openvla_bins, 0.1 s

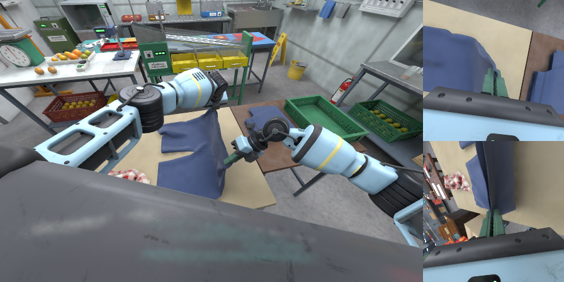R 63 80 535, -64 56 52, 73 26 63, 4. L 12 -171 756, -3 26 97, 98 -18 8, 3. Base. Camera 636, 0 -64 -77

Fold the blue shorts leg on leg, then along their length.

128 128 128 128 128 128 12 128 128 128 128 128 128 0 128 128 128
